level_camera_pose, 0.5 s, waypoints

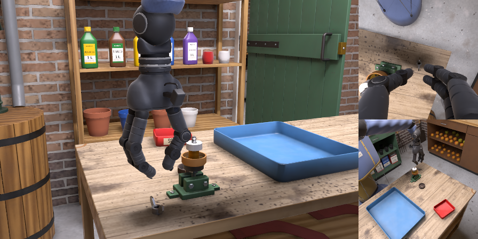R -44 246 649, 1 100 0, -86 1 -52, 24, tips 0 -24 177, 15 23 178, -15 23 178. Camera 352, 0 24 97, 100 0 0
R489561412501600500414501448024t500500500i500500500m500500500

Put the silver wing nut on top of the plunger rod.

R489571412500600499415499448024t500501499m500499499
